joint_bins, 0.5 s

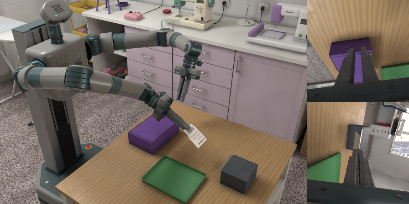R joints 109 10 -125 95 -145 68 26, 829 -31 154, 91 -7 -42, 42 -3 91, 0. L joints 93 40 -83 81 111 -84 -54, 685 187 146, -4 -42 -91, 100 -10 0, 14. Torso joints 574. Base. Camera 1312 -1033 993, -46 71 -53, 85 53 -3

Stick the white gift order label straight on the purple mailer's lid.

135 119 135 193 134 186 166 0 128 128 128 128 128 128 128 27 128 128 128 128
